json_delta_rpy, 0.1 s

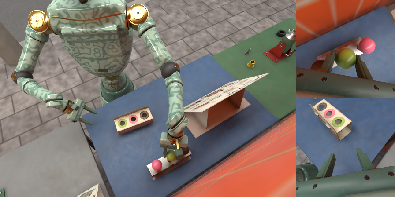R 451 -34 113, 12 66 -74, 98 -18 0, 55. L 674 368 150, 41 -8 -91, -19 -98 0, 47. Base. Camera 857 287 980, -51 -2 -86, 3 100 -3

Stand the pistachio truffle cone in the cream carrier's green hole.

{"left": {"position": {"x": -3.0, "y": -3.9, "z": 18.0}, "grip": 0.42}}
